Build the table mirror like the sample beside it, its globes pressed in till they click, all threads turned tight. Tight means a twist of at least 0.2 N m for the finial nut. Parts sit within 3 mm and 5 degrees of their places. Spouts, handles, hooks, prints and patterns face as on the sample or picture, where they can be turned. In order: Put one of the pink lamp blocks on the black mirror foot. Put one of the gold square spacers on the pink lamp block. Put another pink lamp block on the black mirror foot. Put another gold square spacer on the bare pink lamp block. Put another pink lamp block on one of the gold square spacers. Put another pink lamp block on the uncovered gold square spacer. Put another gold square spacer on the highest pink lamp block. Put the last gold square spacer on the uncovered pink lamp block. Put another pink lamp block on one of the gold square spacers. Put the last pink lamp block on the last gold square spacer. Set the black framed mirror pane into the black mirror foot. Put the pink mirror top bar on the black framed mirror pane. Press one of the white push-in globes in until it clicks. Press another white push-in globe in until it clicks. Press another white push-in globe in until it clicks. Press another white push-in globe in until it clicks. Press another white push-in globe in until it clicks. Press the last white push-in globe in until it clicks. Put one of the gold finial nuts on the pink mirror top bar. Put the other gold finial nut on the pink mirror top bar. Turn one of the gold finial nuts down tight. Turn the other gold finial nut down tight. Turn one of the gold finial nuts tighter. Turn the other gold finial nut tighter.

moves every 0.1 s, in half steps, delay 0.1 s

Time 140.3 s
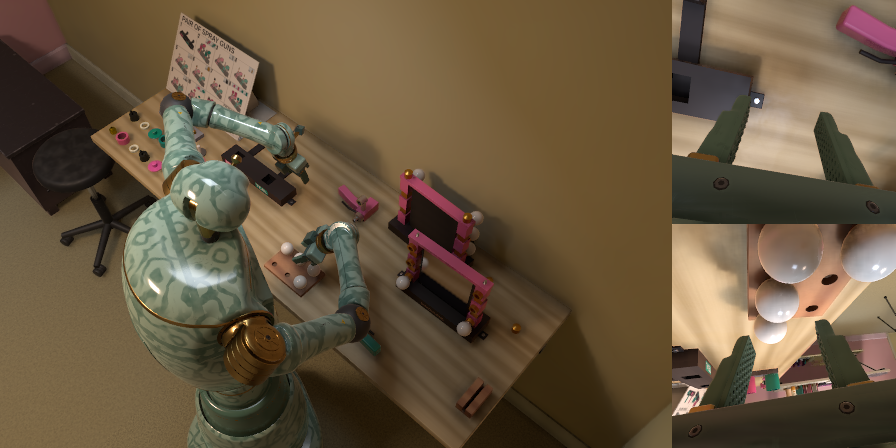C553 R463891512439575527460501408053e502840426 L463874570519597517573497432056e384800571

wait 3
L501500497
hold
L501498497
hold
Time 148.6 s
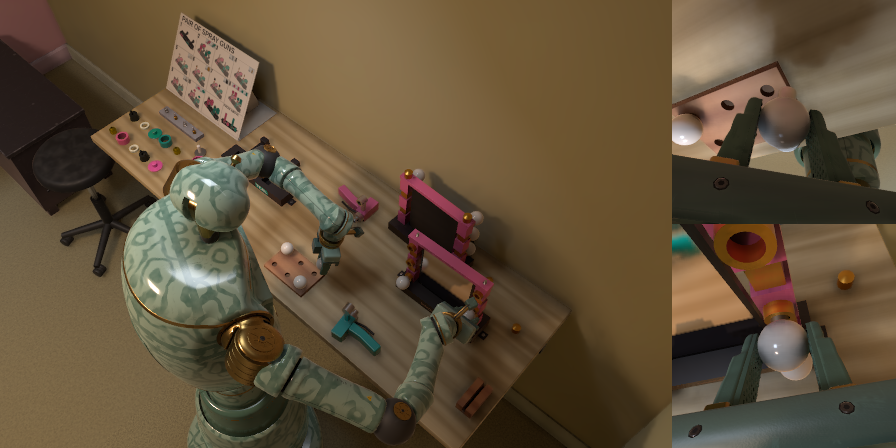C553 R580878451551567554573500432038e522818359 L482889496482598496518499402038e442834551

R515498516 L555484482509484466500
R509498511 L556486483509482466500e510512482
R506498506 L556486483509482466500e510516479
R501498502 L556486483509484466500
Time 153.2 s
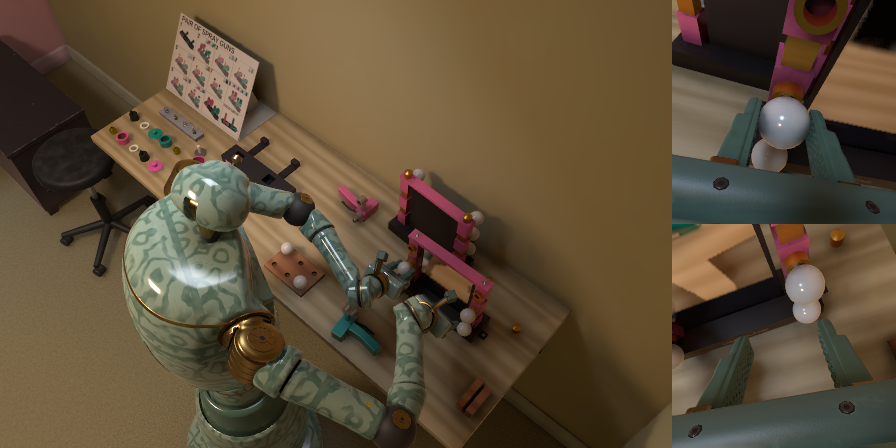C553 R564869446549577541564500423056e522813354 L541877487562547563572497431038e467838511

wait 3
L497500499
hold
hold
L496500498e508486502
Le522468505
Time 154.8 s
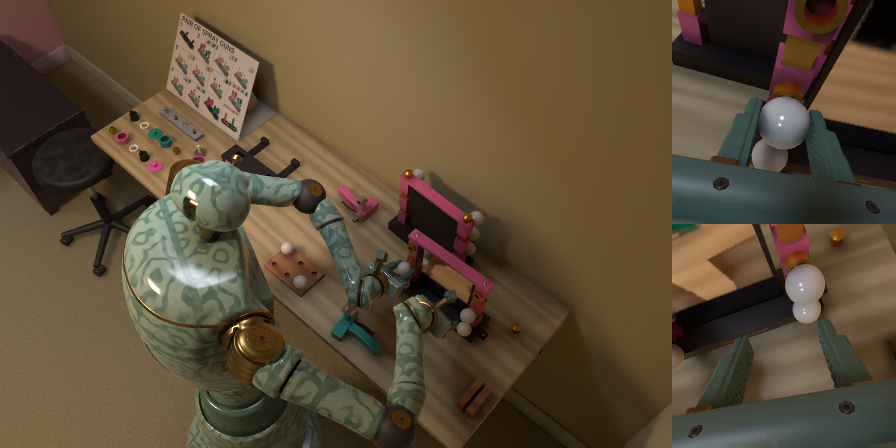C553 R564869446549577541564500423056e522813353 L541878486562548563572497431038e475824511

L497498499500500500518
hold
hold
L500498500
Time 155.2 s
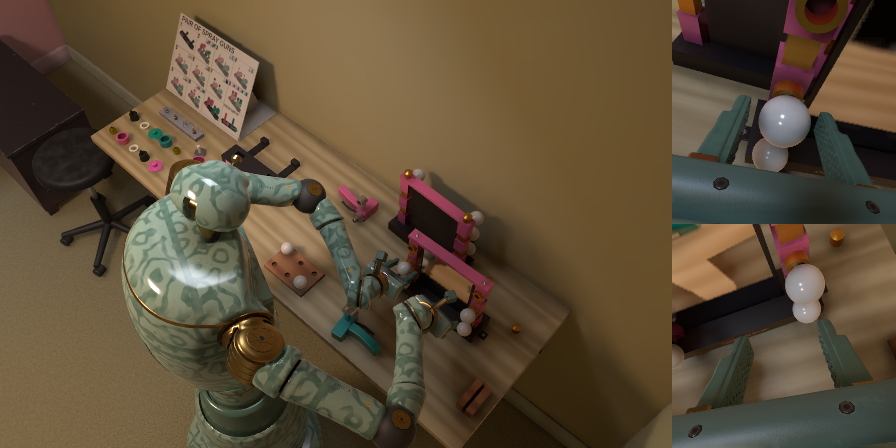C553 R564869446549577541564500423056e522813353 L541877486562548563572497431056e475824511

hold
L492492491
L479482482
L467468485497500502500
L460454497493500507500
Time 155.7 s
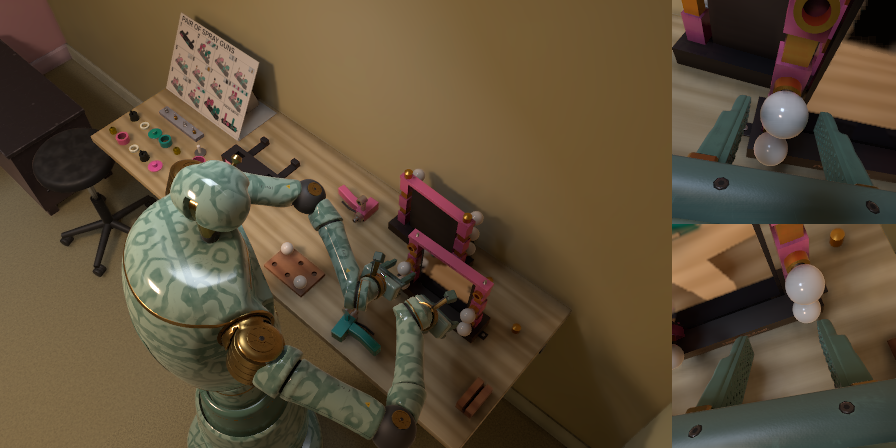C553 R564869446549577541564500423056e522813353 L538875484562548562572497431056e474825511

L455444522487500513500e490482563
L451440550482498516500e484470586
L451440572481498519500
L450444582480498520500
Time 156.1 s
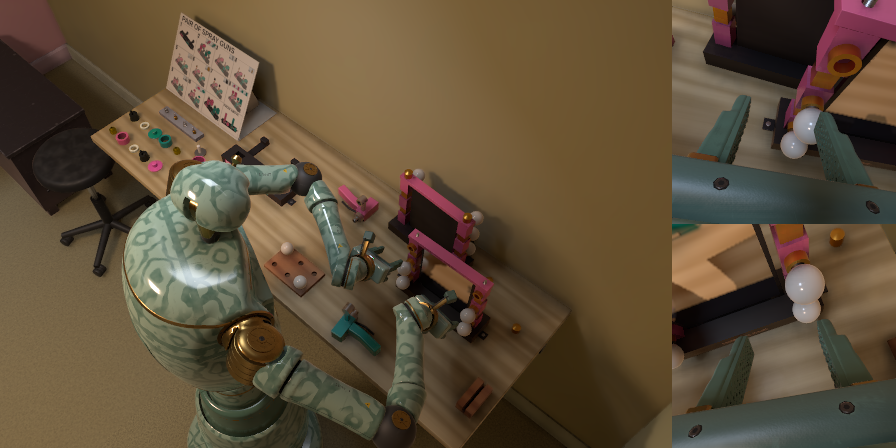C553 R564869446549577541564500423056e522813353 L528864490557560557572497431056e472821524

L448450585480500520500
L447452588478500521500
L446454587479498523500
L446452587479498523500
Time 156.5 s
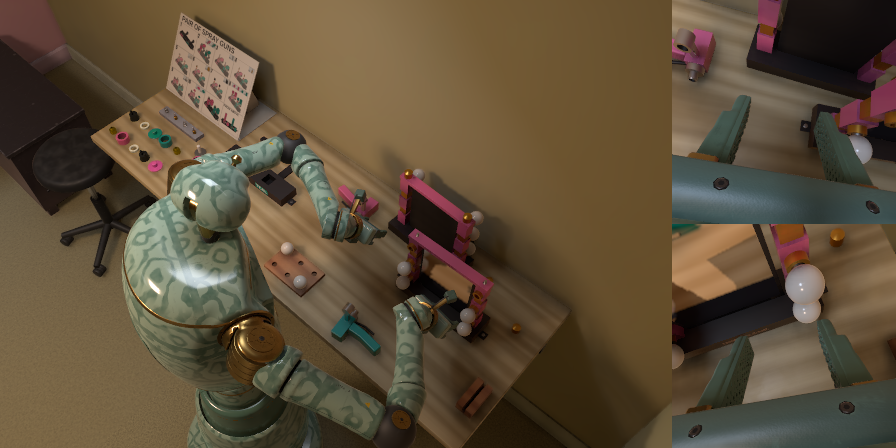C553 R564869446549577541564500423056e522813353 L518853508547575546572497431056e462813546

L442452587478498521500
L438454585478500521500
L432456576480500520500
L428458565480500520500e411468550
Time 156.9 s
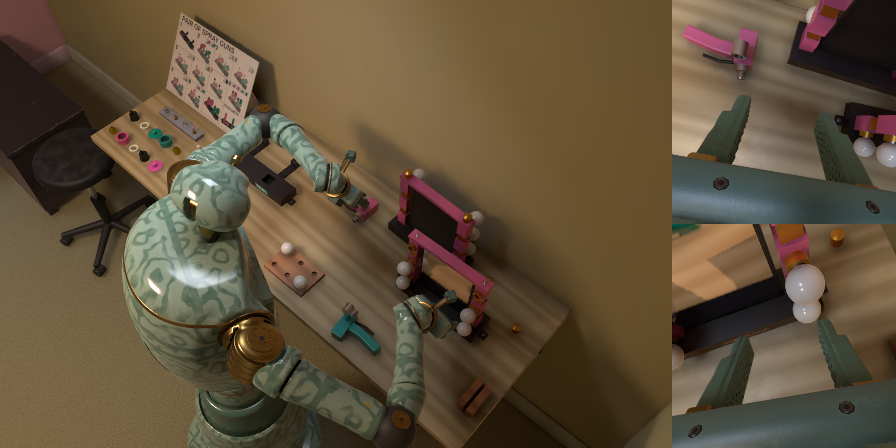C553 R564869446549577541564500423056e522813353 L506843525535587534572498431056e445805562

L432464546481498519500e425474536
L441474526485498517500
L460484511
hold
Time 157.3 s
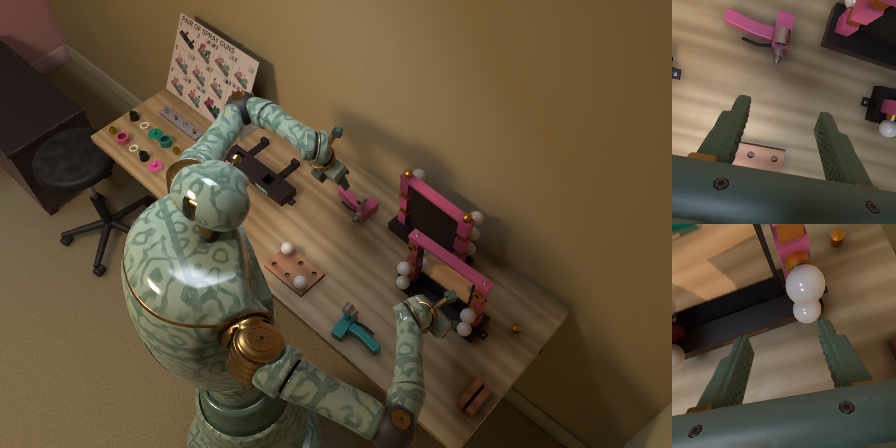C553 R564869446549577541564500423056e522813353 L493837534524594523573498431056e429800570

L497498499498500501500
hold
hold
hold
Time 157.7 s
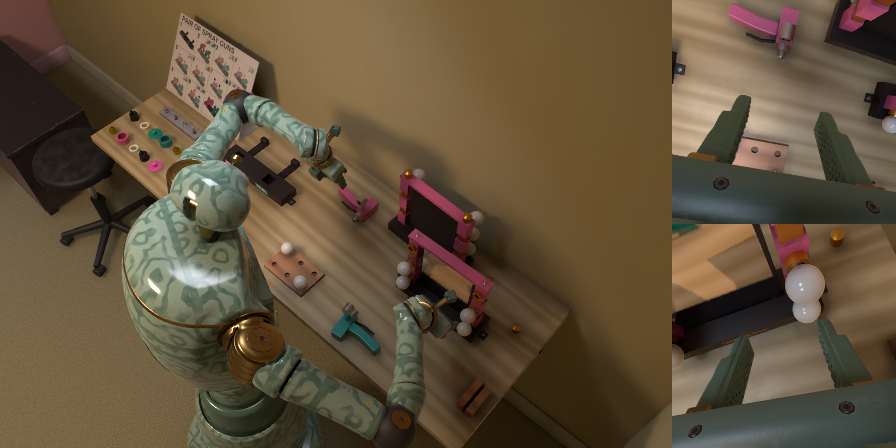C553 R564869446549577541564500423056e522813353 L492837534524595522573498431056e427799571

hold
hold
L501498502
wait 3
R479502508495504508500 L486514497494496506500
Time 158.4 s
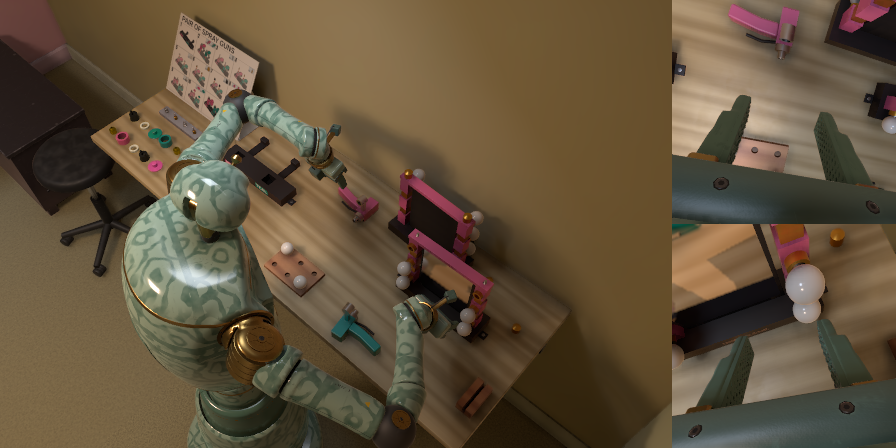C553 R564869446549577541564500423056e522813353 L492837534524595522573498431056e427799571

R457506518490508514500 L471532495489492512500
R437510531484512520500 L457548492480490517500
R421512536481516526500 L448556488475488521500
R413512539481516529500e527490580 L444560486472486523500
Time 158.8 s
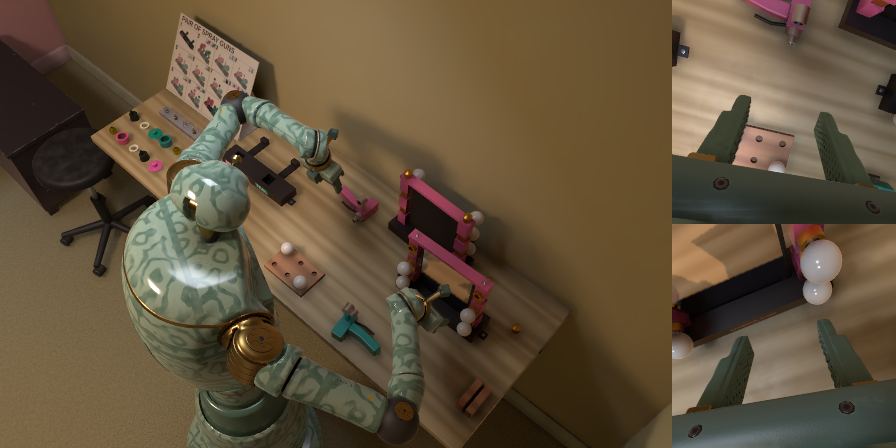C553 R556870449545583534560501420056e524813359 L487843533516598516576498435056e424801572

R413512539481516529500 L444562486472484523500
R413512539482516531500 L445562485471486521500
R411512540483516532500 L447560484470486519497
R410512538483516532500 L447560484470486519500
